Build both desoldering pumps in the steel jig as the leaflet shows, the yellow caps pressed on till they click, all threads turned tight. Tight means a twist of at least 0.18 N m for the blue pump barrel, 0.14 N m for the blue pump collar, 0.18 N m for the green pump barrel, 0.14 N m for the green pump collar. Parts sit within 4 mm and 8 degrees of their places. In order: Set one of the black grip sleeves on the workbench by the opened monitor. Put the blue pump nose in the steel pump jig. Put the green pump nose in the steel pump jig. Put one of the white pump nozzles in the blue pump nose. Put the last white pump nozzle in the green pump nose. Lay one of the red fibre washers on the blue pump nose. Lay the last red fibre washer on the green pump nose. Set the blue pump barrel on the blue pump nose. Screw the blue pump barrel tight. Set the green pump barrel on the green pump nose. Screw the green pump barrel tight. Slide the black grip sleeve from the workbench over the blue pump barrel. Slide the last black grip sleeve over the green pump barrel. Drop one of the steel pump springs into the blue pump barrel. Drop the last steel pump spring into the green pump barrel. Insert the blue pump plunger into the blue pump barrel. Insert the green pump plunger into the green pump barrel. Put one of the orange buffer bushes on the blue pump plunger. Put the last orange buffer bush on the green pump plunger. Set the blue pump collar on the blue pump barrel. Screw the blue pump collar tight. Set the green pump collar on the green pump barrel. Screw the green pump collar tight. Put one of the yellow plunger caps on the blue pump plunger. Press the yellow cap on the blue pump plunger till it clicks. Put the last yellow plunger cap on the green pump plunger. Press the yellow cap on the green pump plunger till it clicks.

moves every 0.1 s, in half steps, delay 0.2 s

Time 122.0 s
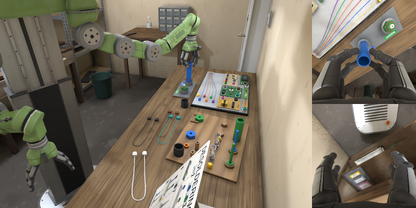C531 R396658389500600500578500562126t518426647i518574647m482574647r482426647e333616427 L550619566500600500424500435023t518519647i518481646m482480646r482520647e490584526

L496498497502406499500
L496498497502424499500
L496498497500456500500
L497496499499484498500
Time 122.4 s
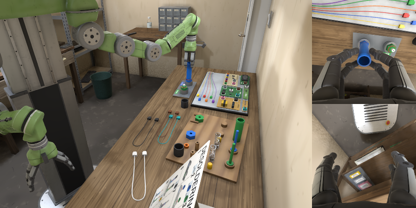C531 R396658389500600500578500562126t518426647i518574647m482574647r482426647e333616427 L550619566500600500487500401023t518519647i518481646m482480646r482520647e490584526

hold
hold
Lt500497500i500502500m500502500r500497500
Lt500495500i500505500m500505500r500494500
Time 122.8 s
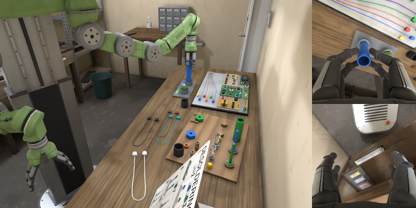C531 R396658389500600500578500562126t518426647i518574647m482574647r482426647e333616427 L550619566501600500500500400023t518519647i518481646m482480646r482520647e490584526

Lt500495500
Lt500495500i500505500m500505500r500494500
Li500505500m500505500
Lt500496498i500506498m500506498r500493497
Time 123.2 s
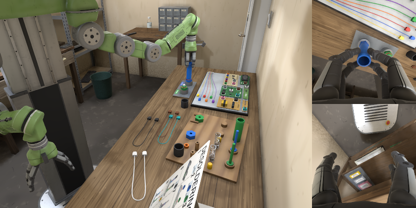C531 R396658388500600500578500562126t518426647i518574647m482574647r482426647e333616427 L550619566501600500500500400013t518514647i518485647m482485646r482514647e490584526

Lt500490496i500514494m500514494r500485493
Lt500485492i500521489m500521489r500477488
L497496499500506500500t500486493i500521490r500479490
L497498499500532500500i500520490
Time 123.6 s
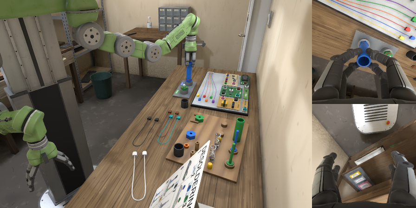C531 R396658389500600500578500562126t518426647i518574647m482574647r482426647e333616427 L550619566501600500500500400005t519510645i518489645m482490645r482509645e490584526

L496500497500564500500t499487494i500521490m500519491r500480490
L496500497500592500500
L497498499500608500500
L497498499500614500500
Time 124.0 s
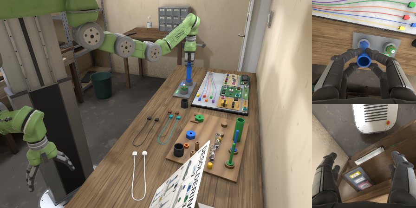C531 R396658388500600500578500562126t518426647i518574647m482574647r482426647e333616427 L550619566500600500458500409003t519509645i518490645m482491644r482509645e490584526

L496498497500614500500
L496498497500614500500t499488495i500520491m500517492r500481491
L497498499500614500500
L497498499500614500500
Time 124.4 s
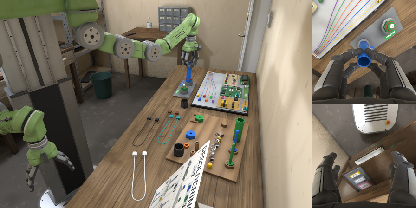C531 R396658389500600500578500562126t518426647i518574647m482574647r482426647e333616427 L550619566500600500404500471003t519509645i518490645m482491645r482509645e490583526

L497498499500616500500t499490495i500517492m500515493r500484492
L496498497500616500500t499492496i500515493m500512495r500486494
L497498499500614500500t499493497i500513494m500510496r500488495
L497498499500614500500t499494497i500512495r500489495
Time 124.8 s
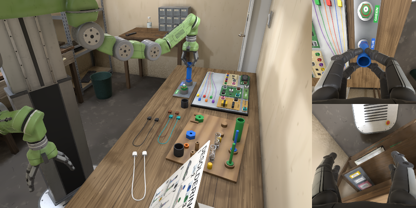C531 R396658389500600500578500562126t518426647i518574647m482574647r482426647e333616427 L550619566500600500416500554003t519509645i518490645m482491645r482509645e489582525

L497498499500614500500i501511495m501509496r501489495
L496498497500614500500r501490496
L496498497500614500500m501508497
L497498499500616500500i501511495m501509496
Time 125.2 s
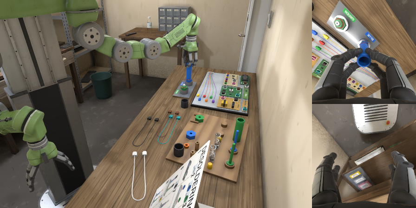C531 R396658389500600500578500562126t518426647i518574647m482574647r482426647e333616427 L550619566499600500484500599004t519509645i518489645m482490645r482509646e489580525

L497498499500616500500i501512495m501509496r501489495
L497498499500614500500
L497498499500614500500
L497498499500614500500
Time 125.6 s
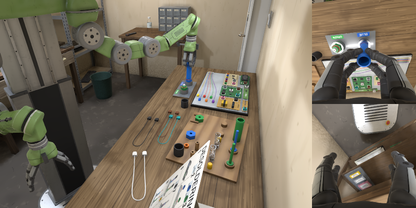C531 R396658388500600500578500562126t518426647i518574647m482574647r482426647e333616427 L550620566499600500572500569004t519509645i518489646m482490645r482509646e488577524

L497498499500614500500
L496498497500614500500
L497498499500616500500
L497498499500614500500t499493497i501513494m501510496r501489495
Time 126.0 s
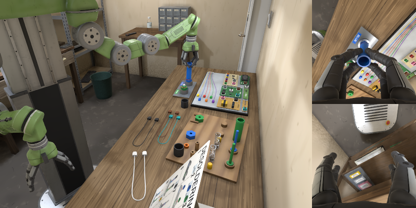C531 R396658388500600500578500562126t518426647i518574647m482574647r482426647e333616427 L550620566499600500600501502004t519509645i518489646m482490645r482509645e487573524

L497498499499612498500i501513494m501510496r501489495
L497498499499600498500i501513494m501510496r501489495
L497498499500582500500i501512494m501510495r501489495
L497498499500548500500
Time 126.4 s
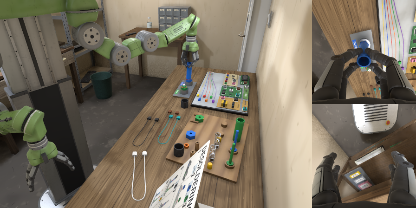C531 R396658388500600500578500562126t518426647i518574647m482574647r482426647e333616427 L550620566500600500570500429004t519509645i518489645m482490645r482509645e486569523

hold
L497498499500502500500t499492497i501513495m501511496r501488495
Lt499492496i501514494m501512495r501487494
Lt499493497i501511495m501509496r501490495
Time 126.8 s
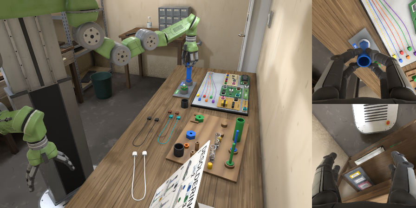C531 R396658388500600500578500562126t518426647i518574647m482574647r482426647e333616427 L550620566500600500553500416007t519511646i518488646m482489646r482511646e486568523

Lt500498499i500504499m500503499r500496499
Lt500501500i500499500m500499500r500501500
Lt500502500i500499500m500499500r500501500
Lt500502500i500499500m500498500r500502500
Lt500502500i500498500m500498500r500502500
Lt500507500i500494500m500494500r500507500
Lt499515500i500485500m500485500r500515500
Lt499517501i500479500m500479500r500519500
Lt499511501i500487501m500487501r500512501
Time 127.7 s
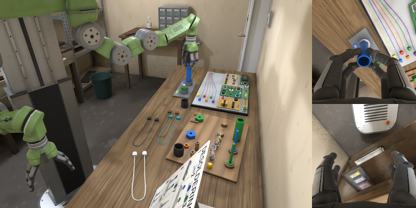C531 R396658389500600500578500562126t518426647i518574647m482574647r482426647e333616427 L550620566500600500553500416021t519519646i518482646m482483646r482517646e486568523

Li500496501m500495501
hold
hold
hold
L497496499500470500500t500497500i500503500m500503500r500497500
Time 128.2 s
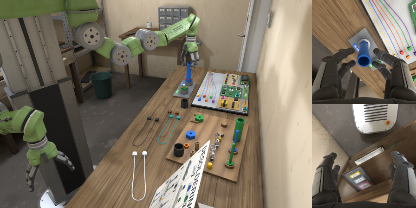C531 R396658388500600500578500562126t518426647i518574647m482574647r482426647e333616427 L550620566500600500554500416043t518529647i518470647m482470647r482530647e486568523

L497494499500436500500t500495500i500505500m500505500r500495500
L497496499500412500500t500495500i500505500m500505500r500495500
L499498498500400500500t500495500i500505500m500505500r500495500
L497498499500394500500t500495500i500505500m500505500r500495500
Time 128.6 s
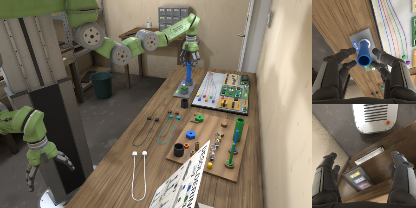C531 R396658388500600500578500562126t518426647i518574647m482574647r482426647e333616427 L550619566500600500587500452033t518525647i518475647m482475647r482525647e487570523

L497498499500394500500t500498500i500502500m500502500r500498500
L497498499500394500500t500495499i500508498m500507498r500492498
L497498499500392500500t500498500i500502500m500502500r500498500
L499498498500392500500t500495499i500507498m500507498r500493498
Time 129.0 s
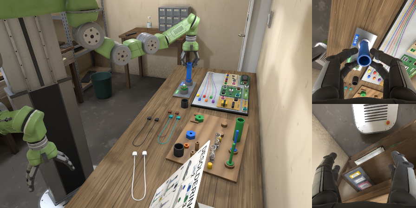C531 R396658389500600500578500562126t518426647i518574647m482574647r482426647e333616427 L550619566500600500598500519025t518521646i518479646m482479646r482521646e487574524

L497498499500394500500t500501501i500499501m500499501r500501501
L497498499500394500500
L497498499500392500500i500497501
L497498499500392500500t500501500
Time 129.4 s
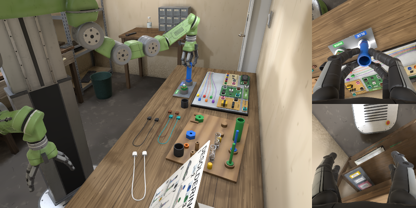C531 R396658388500600500578500562126t518426647i518574647m482574647r482426647e333616427 L550619566500600500555500584021t518519647i518482646m482482646r482518646e488577525

L497498499500394500500
L497498499500394500500
L497498499500394500500
L499496498500392500500
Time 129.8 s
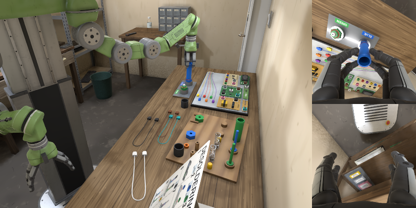C531 R396658388500600500578500562126t518426647i518574647m482574647r482426647e333616427 L550619566500600500478500598023t518520647i518481647m482480647r482519647e489580525

L497498499498392501500
L497498499500394500500
L496498497500394500500
L496496497500394500500
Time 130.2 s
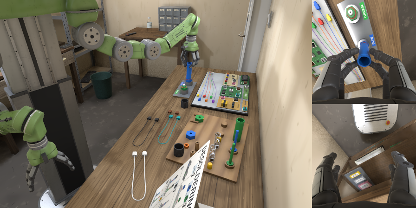C531 R396658388500600500578500562126t518426647i518574647m482574647r482426647e333616427 L550619566500600500415500552023t518520647i518480647m482480647r482519647e489582525

L497498499500392500500
L497498499500392500500
L497498499500394500500
L497498499500394500500
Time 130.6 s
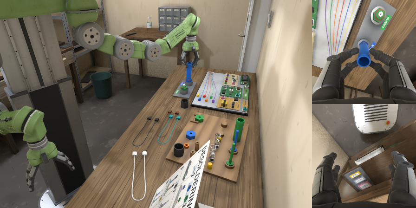C531 R396658388500600500578500562126t518426647i518574647m482574647r482426647e333616427 L550619566500600500406500466023t518520647i518480647m482480647r482519647e490583526

L497498499502392499500
L496498497502392499500
L496496497499396498500
L497496499499406498500
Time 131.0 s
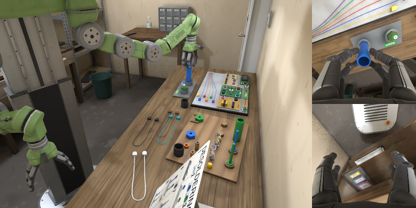C531 R396658389500600500578500562126t518426647i518574647m482574647r482426647e333616427 L550619566500600500450500413023t518520647i518480647m482480647r482519647e490584526

L497498499500424500500
L497498499500456500500
L496498497500484500500
hold
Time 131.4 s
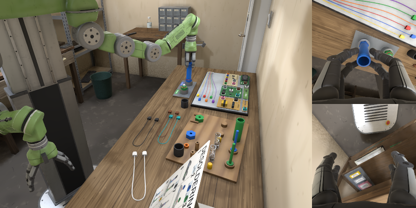C531 R396658389500600500578500562126t518426647i518574647m482574647r482426647e333616427 L550619566500600500503500400023t518520647i518480647m482480647r482519647e490584526

hold
Lt500497500i500503500m500503500r500497500
Lt500495500i500505500m500505500r500495500
Lt500495500i500505500r500494500
Lt500495500i500505500m500505500r500494500
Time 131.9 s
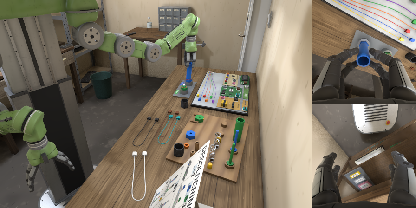C531 R396658388500600500578500562126t518426647i518574647m482574647r482426647e333616427 L550619566500600500504500400017t518516647i518484647m482483647r482516647e490584526

Lt500498499i500503499m500502499r500497499
Lt500493497i500511496m500511496r500490496
Lt500487494i500519491m500519491r500482491
L497496499t500484493i500523489m500523489r500477488
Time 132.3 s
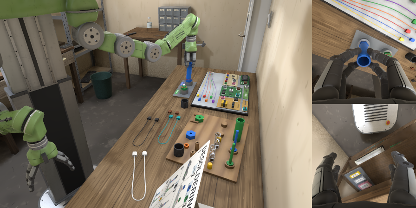C531 R396658389500600500578500562126t518426647i518574647m482574647r482426647e333616427 L550619566500600500504500400010t518513646i518487646m482487646r482512646e490584526

L497496499500506500500m500519490
L497498499500532500500t500486494m500519491
L497500499500560500500i500521490
L496500497500584500500m500519491
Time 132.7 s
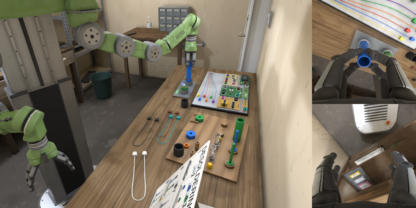C531 R396658388500600500578500562126t518426647i518574647m482574647r482426647e333616427 L550619566500600500494500400003t519509645i518490645m482491644r482509645e490584526

L496498497500600500500i500520490
L497498499500606500500t499488494i500519490m500518491r500481490
L497498499500608500500t499489495i500518491m500516492r500482491
L496498497499608498500t499490495i500517492m500515493r500483492
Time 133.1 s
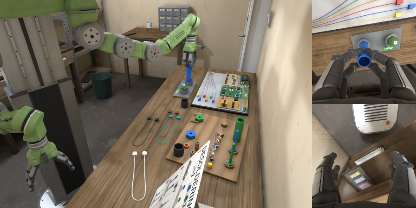C531 R396658389500600500578500562126t518426647i518574647m482574647r482426647e333616427 L550620566500600500431500427002t519509645i518490645m482492644r482509645e490584526

L495498498499608498500i500516492
L496498500500608500500t499491496m500514494r500484493
L497498499500608500500i500516493
L499498498500608500500
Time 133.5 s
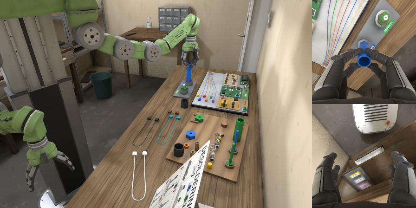C531 R396658389500600500578500562126t518426647i518574647m482574647r482426647e333616427 L550620566500600500400500499003t519509645i518490645m482491645r482509645e489583526

L497498499500608500500t499491496i500515493m500513494r500485493
L496498497500606500500t499492496i500514493
L496498497500606500500i500514494m500512495r500486494
L497498499500608500500i500513494m500511495r500487494e499494498
